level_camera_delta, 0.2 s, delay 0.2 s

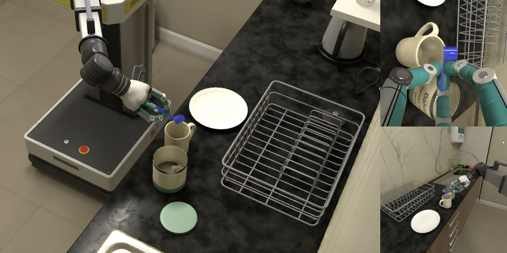R -5 1182 1140, 77 64 0, 43 -52 -74, 1, tips 0 -9 146, 8 4 146, -7 4 145. Camera 1344, 5 73 68, 100 -6 0

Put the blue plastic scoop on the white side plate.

R500493503534528496499t500504498i497496498m502498499
